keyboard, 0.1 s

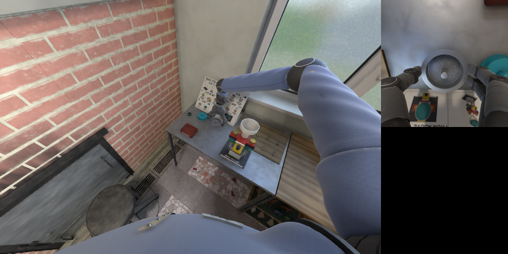R 219 839 756, 0 100 0, -76 0 65, 99, tips 0 -62 177, 15 59 178, -15 59 178. Base. Head 2 50. Camera 1671, 0 77 64, 100 0 0

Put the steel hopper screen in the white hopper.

> r23 x15
